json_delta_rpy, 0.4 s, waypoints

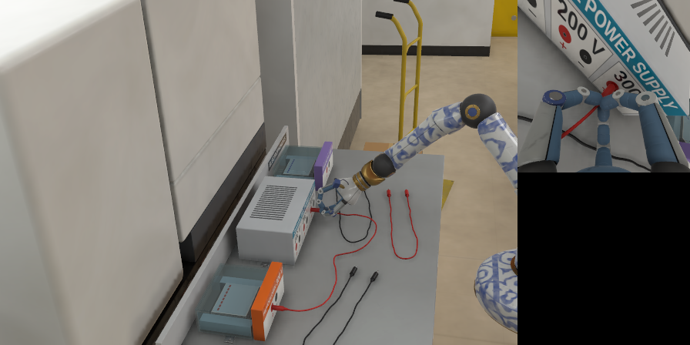R 705 -128 46, 78 20 -59, 33 -94 12, 1, tips 0 -11 132, 3 1 127, -10 5 132. Base. Camera 325 1571 1109, 28 -84 -47, -96 -28 -7

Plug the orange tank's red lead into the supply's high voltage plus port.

{"arm": {"position": {"x": -1.9, "y": 1.9, "z": 0.7}, "thumb": {"thumb_x": 0.0, "thumb_y": 9.0, "thumb_z": -8.0}, "index": {"index_x": -5.0, "index_y": -3.0, "index_z": -5.5}, "middle": {"middle_x": 12.5, "middle_y": -7.0, "middle_z": -12.5}}, "base": {"forward": 0.9, "left": -0.1, "turn_left": 0.0}}
